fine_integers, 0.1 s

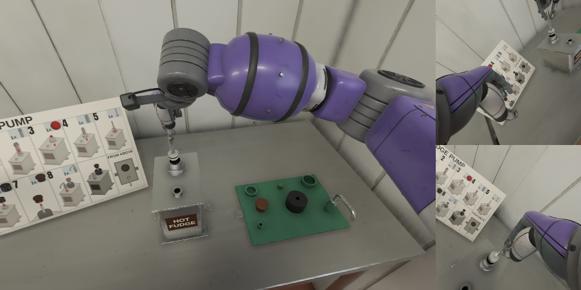R 510 -32 1123, 7 1 -100, 98 17 7, 0, tips 15 35 124, 16 56 126, 6 45 63, -10 43 56. L 402 323 1134, 0 1 -100, -91 41 0, 37, tips 15 -21 125, 24 -73 125, 6 -73 126, -10 -40 66. Base. Head -17 41. Camera 113 -25 1418, 72 -22 -66, -30 -96 0
51019,-3151,112278,19922,23710,865,0,1538,3535,12411,1604,5563,12578,635,4478,6268,-988,4301,5571,40204,32304,113443,-17045,26365,104,3702,1529,-2114,12464,2357,-7287,12534,618,-7344,12577,-999,-4017,6602,0,0,0,-3009,7215

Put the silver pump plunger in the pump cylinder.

51150,-3401,111678,19928,23710,860,6,1622,4371,12199,1738,4726,12304,629,4468,6328,-987,4309,5573,40201,32286,113441,-17045,26366,105,3698,1538,-2144,12465,2355,-7290,12532,616,-7348,12574,-997,-4017,6612,-7,-10,4,-3008,7215
